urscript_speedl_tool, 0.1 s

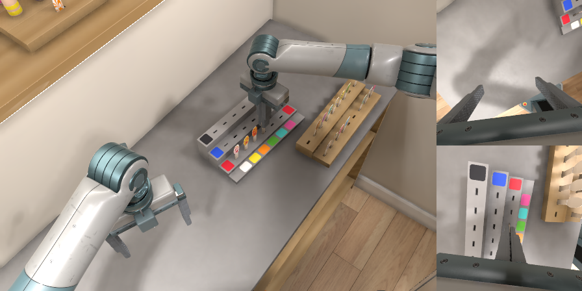R 60 874 677, 2 100 1, 71 0 -71, 1. L -189 739 293, 0 100 0, 88 0 48, 128. Base. Camera 952, -7 82 57, 100 8 0

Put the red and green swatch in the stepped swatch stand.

speedl(in_tool([0.000, 0.000, 0.000, 0.00, 0.00, 0.00]), a=5) # right
rq_move(255) # right
speedl(in_tool([0.000, 0.003, -0.001, 0.00, 0.00, 0.00]), a=5) # left
rq_move(0) # left
set_base([0.000, 0.000, 0.00])
